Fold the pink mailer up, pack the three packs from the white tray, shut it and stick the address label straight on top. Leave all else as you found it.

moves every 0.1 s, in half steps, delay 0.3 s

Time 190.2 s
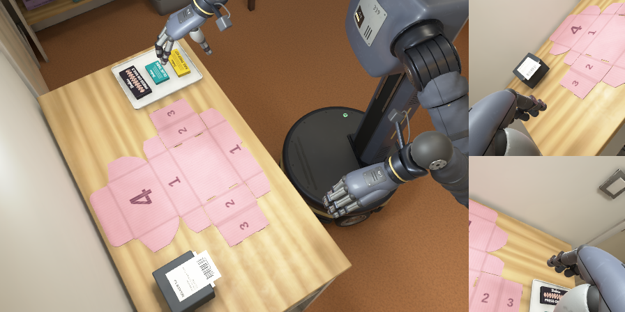C562 R466701437500600500403500477096t515488623i521606624m504606625r487607622l472604602e503676519 L563719349500600500597500523096t515512623i521394624m504394625r487393622l472396602e643727352

hold
B499500505
B497500519
B494500537
R506498496 L505500498 B492500552
B491499562
R503498497 L504500500 B490499565
B490499561
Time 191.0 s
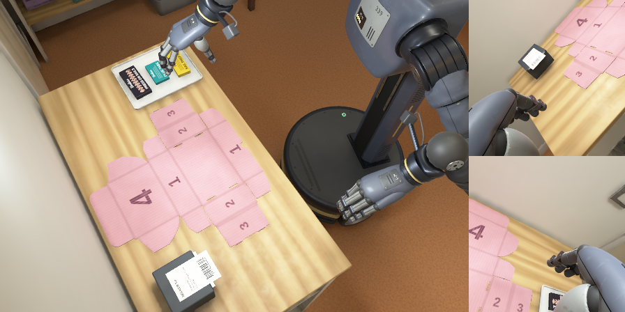C562 R470701426500600500405500470096t515488623i521606624m504606625r487607622l472604602e502676514 L574719346500600500595500530096t515512623i521394624m504394625r487393622l472396602e651727354

B492500551
B494500538
R495502502 B497500521
R495502502 L496500500
R494502504 L494500500
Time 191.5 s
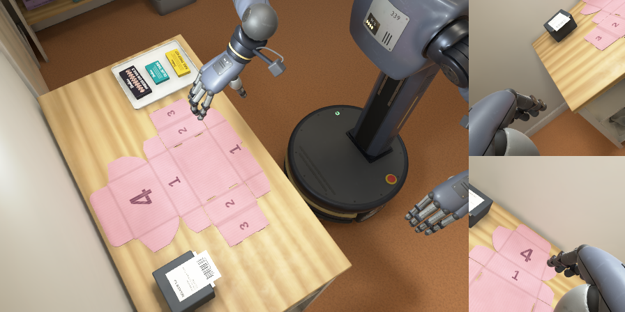C562 R490700397500600500414500450096t515488623i521606624m504606625r487607622l472604602e501676488 L609719342500600500586500550096t515512623i521394624m504394625r487393622l472396602e682727368

hold
hold
hold
hold
hold
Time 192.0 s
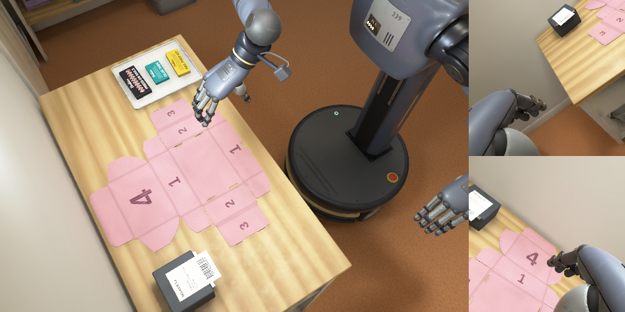C562 R491701395500600500415500448096t515488623i521606624m504606625r487607622l472604602e501676485 L612719342500600500585500552096t515512623i521394624m504394625r487393622l472396602e687727370

L499498502
hold
hold
hold
R503502497497500497500
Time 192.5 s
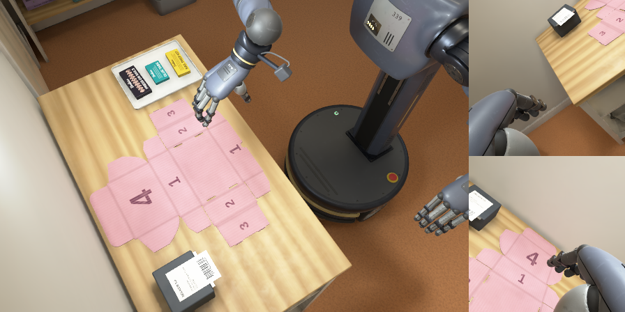C562 R492701395500600500415500448096t515488623i521606624m504606625r487607622l472604602e501676485 L612719342500600500585500552096t515512623i521394624m504394625r487393622l472396602e686727370

R509506493495502492500
R516512491493504485500e499504502 L500500500
R525514486489506477500e499506502
R530516481485508471500e498514499
R539518476483512464500e499518497
R546518474482514455500e499518497
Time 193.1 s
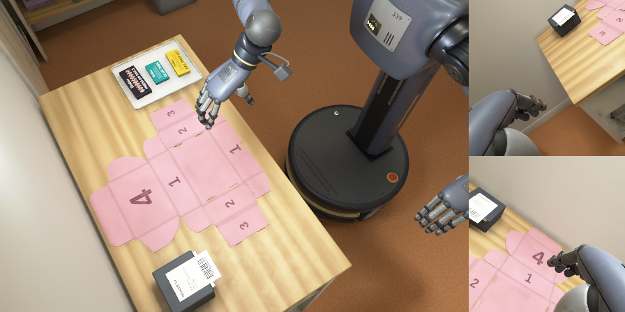C562 R494702393506600496414504449096t515488623i521606624m504606625r487607622l472604602e501677485 L612719342500600500585500552096t515512623i521394624m504394625r487393622l472396602e686727370

R552512470481518448500e500524496
R557508468479522441500e499526497
R561502467479524435500e499528502
R561494467480528427500e497532501
R557484466486534418500e500534500
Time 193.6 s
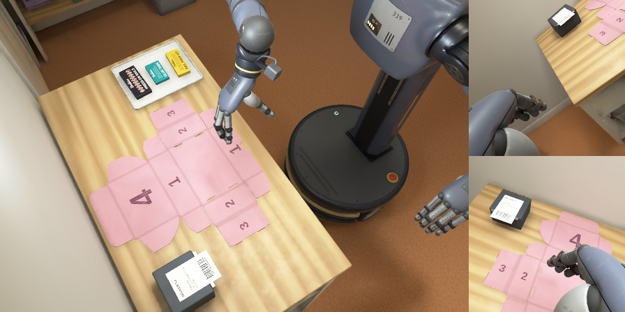C562 R507706386541589479414529457096t515488623i521606624m504606625r487607622l472604602e501681484 L612719342500600500585500552096t515512623i521394624m504394625r487393622l472396602e687727370

R554472464489536409500e501532496
R547462466494538402500e503538499
R535454468498540395500e503540499
R519448471505538389500e504544500
R501446475510538380500e504544501
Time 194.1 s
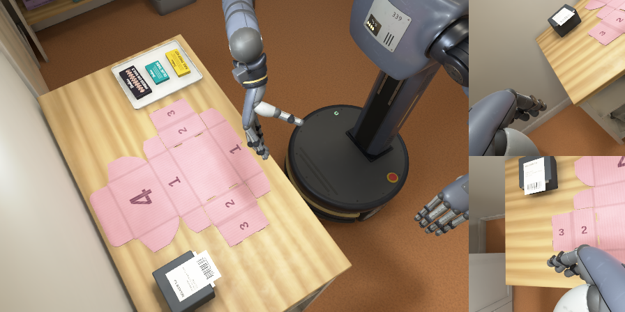C562 R524701375578537450444577471096t515488623i521606624m504606625r487607622l472604602e501690484 L612719342500600500585500552096t515512623i521394624m504394625r487393622l472396602e686727370

R481446476517536374500e505542504
R463450480521530367500e508546501
R444456484523526362500e509548503
R423460482523524357500e511548504
R401456480513526360500e513542499
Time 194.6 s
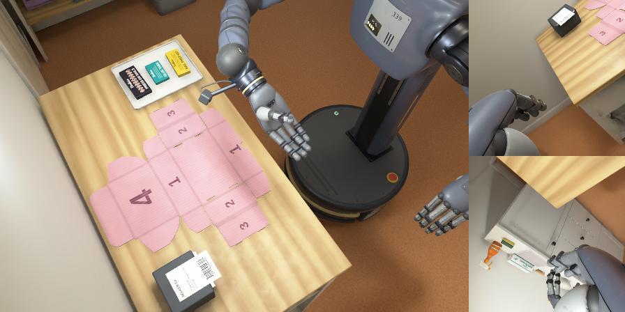C562 R526684366551465422537591483096t515488623i521606624m504606625r487607622l472604602e502701484 L612719342500600500585500552096t515512623i521394624m504394625r487393622l472396602e686727370

R385456483503530375500e513534494
R376468488499534387500e514528492
R376490495500534391500
R380516501502530392500
R388542508503526393500
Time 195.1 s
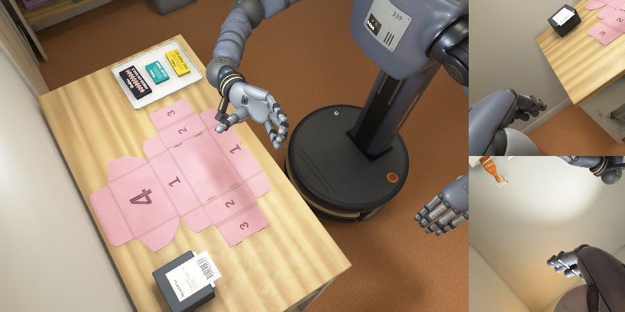C562 R500672360473462412596495473096t515488623i521606624m504606625r487607622l472604602e505712484 L612719342500600500585500552096t515512623i521394624m504394625r487393622l472396602e686727370

R402562511503524393500
R420580513505522393500
R435594521508522398500
R435606538515526414500e510524502
R426610562523530432500e504522512
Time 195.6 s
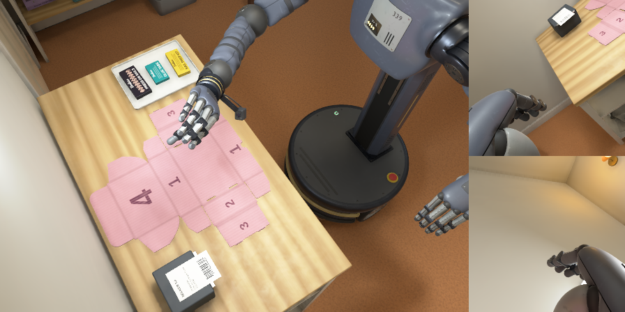C562 R468681361437517424536420452096t515488623i521606624m504606625r487607622l472604602e508717482 L612719342500600500585500552096t515512623i521394624m504394625r487393622l472396602e686727370

R420610583530532447500e495514524
R425606600533532457500e491510531
R440600604534530459500e491508531
R456592603534526461500e490506528
R470582598531522462500e492506527
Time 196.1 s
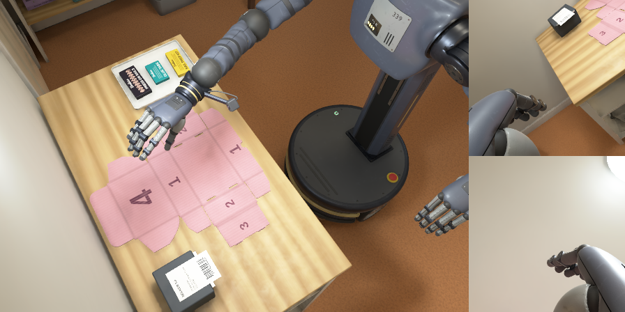C562 R449712375454571447461430440096t515488623i521606624m504606625r487607622l472604602e510722484 L612719342500600500585500552096t515512623i521394624m504394625r487393622l472396602e686727370

R480574595528520465500e493506525
R488564589525518467500e494504523
R497554582524516469500e495502519
R503546573520514473500
R507538562517510477500
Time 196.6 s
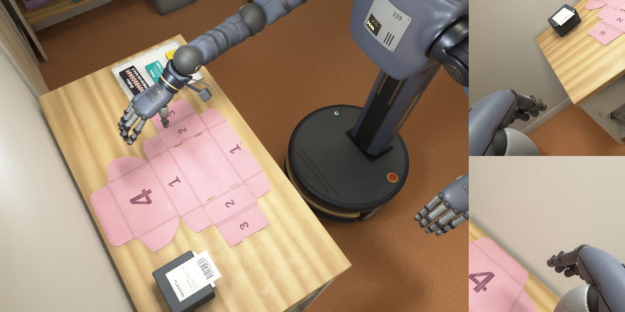C562 R438737404476595481428469438096t515488623i521606624m504606625r487607622l472604602e507725493 L612719342500600500585500552096t515512623i521394624m504394625r487393622l472396602e686727370

R508530554515508478500
R509524546511506481500
R508518537509506486500
R505512527508504490500
R503506516505502493500
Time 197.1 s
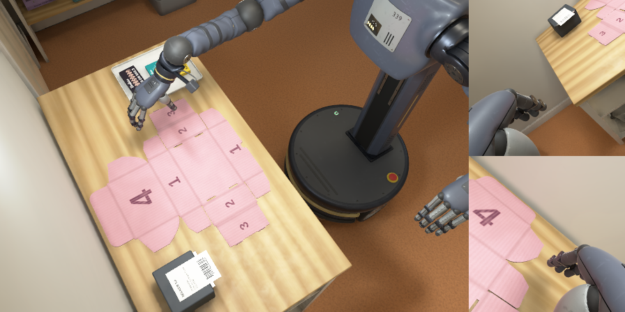C562 R440750424500600500417500445096t515488623i521606624m504606625r487607622l472604602e506726498 L612719342500600500585500552096t515512623i521394624m504394625r487393622l472396602e686727370

R502502507
R501500503501500498500
hold
hold
hold
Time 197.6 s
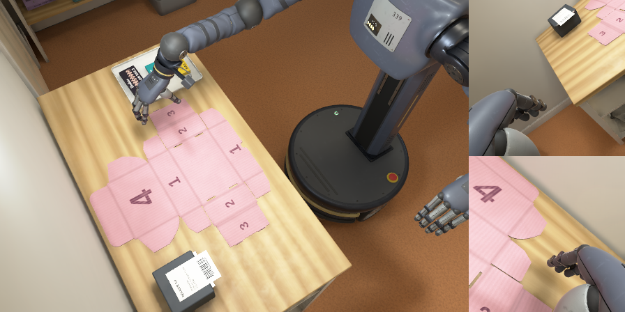C562 R441753430509600505415510448096t515488623i521606624m504606625r487607622l472604602e506726500 L612719342500600500585500552096t515512623i521394624m504394625r487393622l472396602e686727370

R498502499t500507501i500493501m500492500r500493500l500495503 L468538488493500514500t500493501i500507501m500508500r500508500l500505503
R498504499t500512501i500488501m500488500r500488500l500491505 L437578475484500526500t500489501i500512501m500512500r500512500l500509505
R499504497t500512501i500487501m500488500r500488500l500491504 L423594472481500529500t500488501i500513501m500512500r500512500l500509504
R499504497t500512500i500488500m500488500r500488500l501490504 L419590472481500529500t500487500i500512500m500512500r500512500l501510504
R498504499t500505500i500499500m500497500r500494500l501494502 L410580479484500526500t500494500i500501500m500502500r500506500
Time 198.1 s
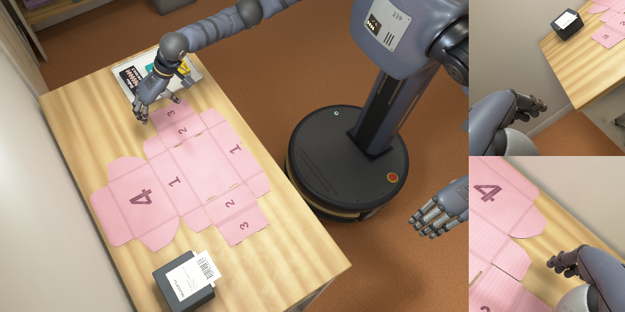C562 R441753430509599505415511448095t515492624i521601625m504602625r488603622l472602604e506726500 L607725340493600497585508552095t515508624i521399625m504398625r488398622l472398604e686730372

R497506501t500513500i500494500m500497500r500494500l500495502 L400570489489500519500t500488500i500506500m500504500r500506500l500505502
R498506499t500504500i500497500m500497500l500495501 L387556499495500509500t500496500i500503500m500503500l500505501
R496506499t500504500m500495500r500495500 L380540507500500500500t500497500m500505500r500504500e412526457
R496504499i500497500m500495500r500497500l500498500 L376524514503500492500i500503500m500505500r500503500l500502500e389520444
R498504499t500511500i500495500m500498500 L373516521507500488500t501484499i500508500e372512442
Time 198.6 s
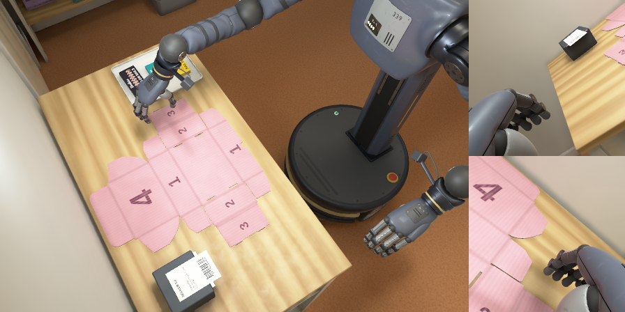C562 R441754430509599505415510448066t515508624i521588626m504591625r488589622l472590609e506726500 L582746334473595484581531550066t515492624i521412626m504410625r488412622l472410609e680746383

R498504499t501527496i500487499m500495499 L372512523509498486500t499500500i500502500e362506451
R498504499t500498500i500500499m500499500 L372510523509498486500t500502500i500499500e354502467
R498504499i500504500 L372510523508500484500e351496481
R498504499 L371508525508500484500t500504500
R498504499 L371508525509500486500
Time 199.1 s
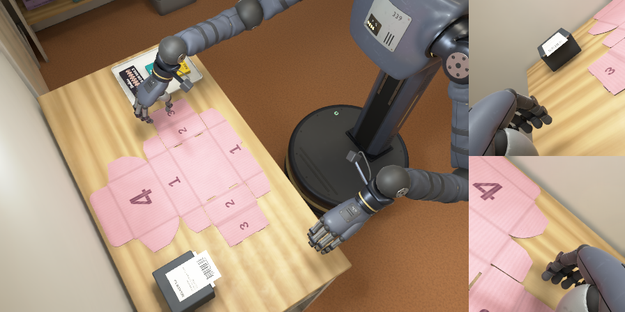C562 R440756430509599505415510448040t516525623i521578625m504584625r488585622l472587609e506726499 L549752338482598490583520552052t515485624i521418626m504415625r488415622l472413609e650750370

R498504499 L372510523509500486500
R498504499 L375510522510500485500
R498504499 L374510524510500485500
R498504499 L378510523507500486500
R498504499 L387510522507500488500
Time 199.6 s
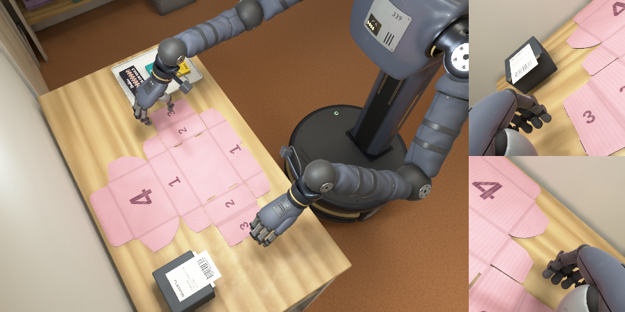C562 R440757429509599505415510448060t515510624i521584625m504584625r488585622l472587609e506726499 L515756344498600499585503553060t515491624i521416626m504415625r488415622l472413609e611746368

L424506515505500493500
L467502507
L496500500
hold
L503500499500500500500
